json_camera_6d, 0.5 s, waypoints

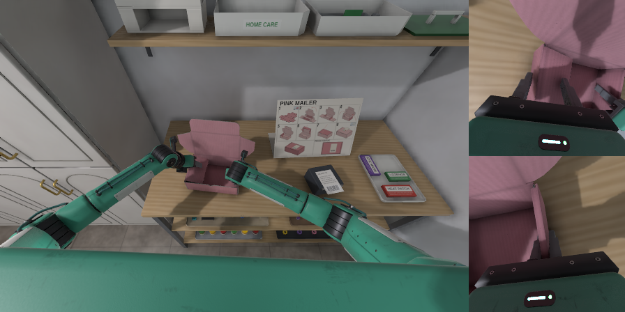R 24 103 878, 5 20 98, 99 10 -7, 9. L -194 46 858, 31 21 93, 95 -8 -30, 56. Base. Head 2 52. Camera 779, 0 -61 -79
{"right": {"position": [0.024, 0.103, 0.878], "rotation": [0.114, -0.975, 0.188, 0.992, 0.102, -0.073], "gripper": 0.009}, "left": {"position": [-0.194, 0.046, 0.858], "rotation": [-0.009, -0.974, 0.228, 0.951, -0.079, -0.298], "gripper": 0.056}, "base": [0.000, 0.000, 0.000], "head": [0.038, 0.909]}

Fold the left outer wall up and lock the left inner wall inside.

{"right": {"position": [0.023, 0.108, 0.885], "rotation": [0.113, -0.979, 0.173, 0.992, 0.102, -0.069], "gripper": 0.008}, "left": {"position": [-0.194, 0.069, 0.891], "rotation": [0.102, -0.980, 0.172, 0.992, 0.087, -0.092], "gripper": 0.036}, "base": [0.000, 0.000, 0.000], "head": [0.039, 0.908]}
